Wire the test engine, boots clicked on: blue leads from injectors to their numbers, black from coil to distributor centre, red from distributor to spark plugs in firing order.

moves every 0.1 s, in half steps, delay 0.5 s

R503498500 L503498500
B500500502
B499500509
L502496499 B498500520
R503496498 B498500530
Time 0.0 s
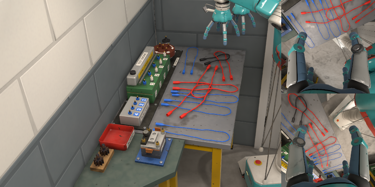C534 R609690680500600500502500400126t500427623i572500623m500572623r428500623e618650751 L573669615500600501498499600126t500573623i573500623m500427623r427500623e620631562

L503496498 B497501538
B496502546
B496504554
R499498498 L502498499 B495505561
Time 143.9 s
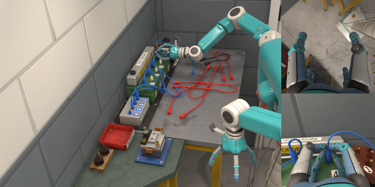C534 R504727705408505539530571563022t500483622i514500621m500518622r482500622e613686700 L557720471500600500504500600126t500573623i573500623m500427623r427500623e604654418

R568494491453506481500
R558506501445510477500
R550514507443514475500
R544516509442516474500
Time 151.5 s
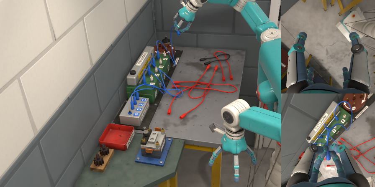C534 R528681672447583518576556468006t500495620i507500621m500514622r486500622e615663697 L557720471500600500504500600126t500573623i573500623m500427623r427500623e604654418

hold
hold
R502500499
hold
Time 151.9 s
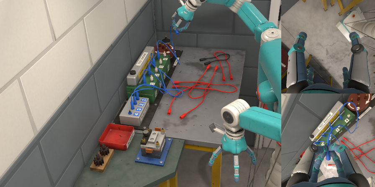C534 R526678668446582518576557470006t500495620i507500621m500514622r486500622e610663696 L557720471500600500504500600126t500573623i573500623m500427623r427500623e604654418

hold
hold
hold
hold
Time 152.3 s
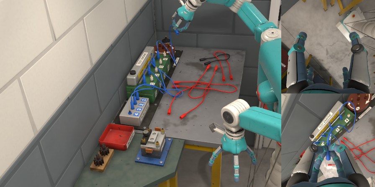C534 R526678668446582518576557470006t500495620i507500621m500514622r486500622e610663696 L557720471500600500504500600126t500573623i573500623m500427623r427500623e604654418

hold
hold
hold
hold
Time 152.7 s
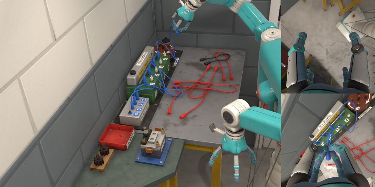C534 R526678668446582518576557470006t500495620i507500621m500514622r486500622e610663696 L557720471500600500504500600126t500573623i573500623m500427623r427500623e604654418

hold
hold
hold
hold
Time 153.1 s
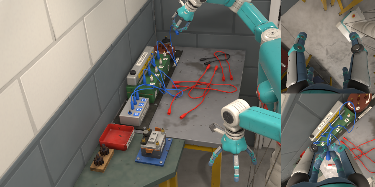C534 R526678668446582518576557470006t500495620i507500621m500514622r486500622e610663696 L557720471500600500504500600126t500573623i573500623m500427623r427500623e604654418

hold
hold
hold
hold
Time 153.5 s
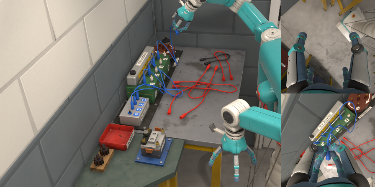C534 R526678668446582518576557470006t500495620i507500621m500514622r486500622e610663696 L557720471500600500504500600126t500573623i573500623m500427623r427500623e604654418

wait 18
R498496487
R491496469501498502500
R479498443504496505500
R469500423507492510500
R461508412514488512500
R454514407516486515500
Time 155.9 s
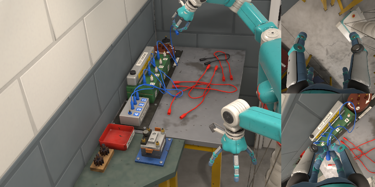C534 R526678667446582518576557470006t500495620i507500621m500514622r486500622e610663696 L557720471500600500504500600126t500573623i573500623m500427623r427500623e604654418

R450520408519484518500
R446526413522484519500
R444532420525484519500
R442534424527482519500
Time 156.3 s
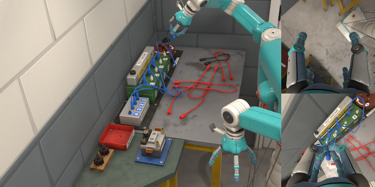C534 R521679654441578519575562476006t500495620i507500621m500514622r486500622e601664692 L557720471500600500504500600126t500573623i573500623m500427623r427500623e604654418

R443538428529482521500
R444542432530484523500
R442546436531486521500
R440548438533486523500
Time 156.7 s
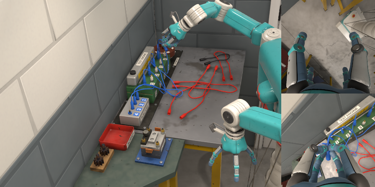C534 R509684635429567523568573495006t500495620i507500622m500514622r486500622e585667683 L557720471500600500504500600126t500573623i573500623m500427623r427500623e604654418

R441552439533488523500
R441556442533490520500
R439560443532492519500
R440564448529492518500
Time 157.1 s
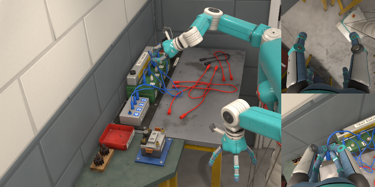C534 R495693619417550527555581520006t500495620i507500621m500514622r486500622e572673672 L557720471500600500504500600126t500573623i573500623m500427623r427500623e604654418

R442570451528494517500
R446574453525496516500
R457576460521496514500
R467574470517498509500
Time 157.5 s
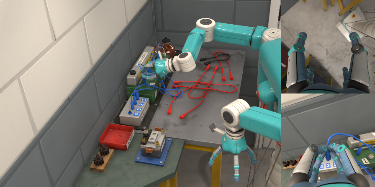C534 R481705606409529530540580544006t500495620i507500621m500514622r486500622e562680657 L557720471500600500504500600126t500573623i573500623m500427623r427500623e604654418

R481558485509498506500
R492538493505498504500
R500518500
hold
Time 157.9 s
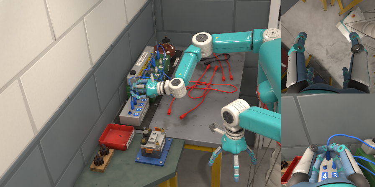C534 R469721595405512530529574561006t500495620i507500621m500514622r486500622e556692640 L557720471500600500504500600126t500573623i573500623m500427623r427500623e604654418

hold
hold
hold
hold
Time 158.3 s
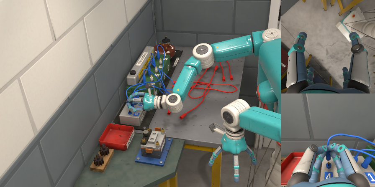C534 R465732592405506530525570567006t500495620i507500621m500514622r486500622e556701630 L557720471500600500504500600126t500573623i573500623m500427623r427500623e604654418

R502494499
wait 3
R502506503499500508500
R502516503498500514500
R501522502500500510500
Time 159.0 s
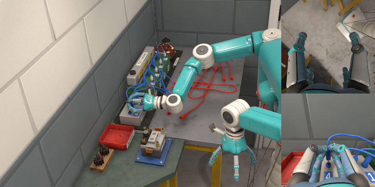C534 R465732592405506530525570566006t500495620i507500621m500514622r486500622e556702630 L557720471500600500504500600126t500573623i573500623m500427623r427500623e604654418

R501518502
R503514500
R503512500
R501518502
R500520500
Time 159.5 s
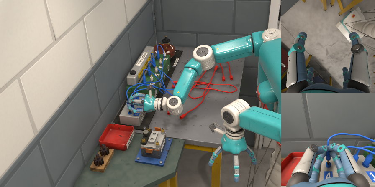C534 R465734593405501530521572566006t500495620i507500621m500514622r486500622e557704629 L557720471500600500504500600126t500573623i573500623m500427623r427500623e604654418

R501514502
R501512502499500498500
hold
hold
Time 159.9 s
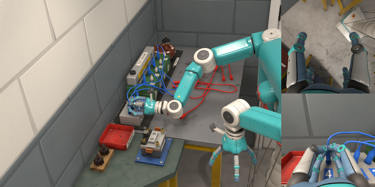C534 R465737593405499530520572566006t500495620i507500622m500514622r486500622e557707628 L557720471500600500504500600126t500573623i573500623m500427623r427500623e604654418

R501520502
R503530500
R503538500
R503540500
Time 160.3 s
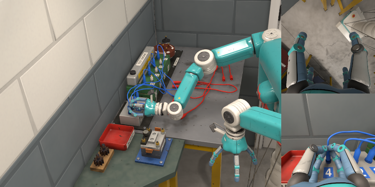C534 R465739593405498530519572566006t500495620i507500622m500514622r486500622e557708627 L557720471500600500504500600126t500573623i573500623m500427623r427500623e604654418

R503542500500500497500
R503538500500500500500
R503520500499500496500e500498497
R503502500499500488500e494482509
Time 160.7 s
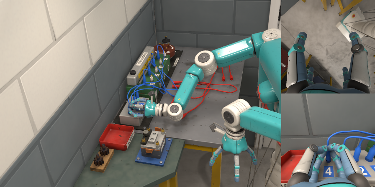C534 R465740593405497530519573566006t500495620i507500622m500514622r486500622e558709626 L558720471500600500504500600126t500573623i573500623m500427623r427500623e604654418

R501494502
R501490502
R503490500499500498500
hold
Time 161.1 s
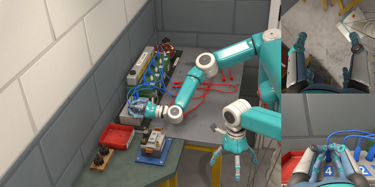C534 R465740593405492531515573567007t500494621i507500622m500514622r486500622e558711624 L558720471500600501504499600126t500573623i573500623m500427623r427500623e604654418

hold
R503492500t500516489i475500480r528500480
R503494500t500508494i484500487m500479487r520500487
Rt500492500i503500497m500497496r503500496
